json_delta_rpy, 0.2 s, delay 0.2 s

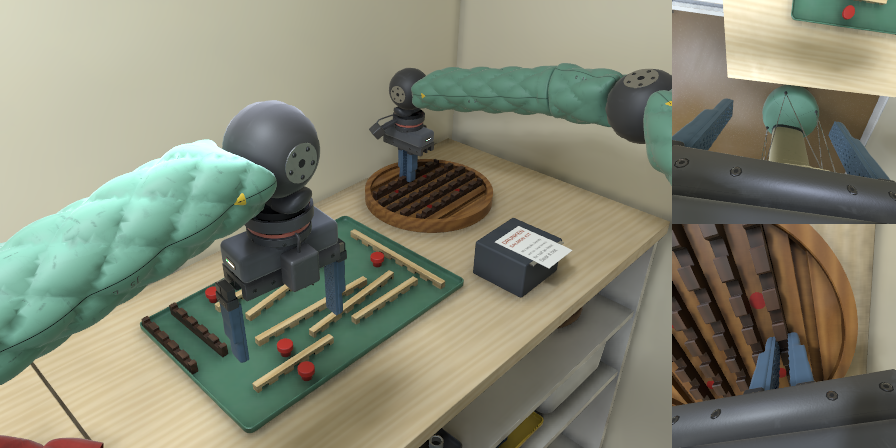R 1032 -457 39, 0 0 -100, 99 13 0, 11. L 507 181 297, 0 0 -100, 0 -100 0, 110. Camera 32 442 769, 69 -48 -54, -59 -81 -4

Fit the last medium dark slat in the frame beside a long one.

{"right": {"position": {"x": 0.0, "y": 0.4, "z": -0.6}, "grip": 0.00}}
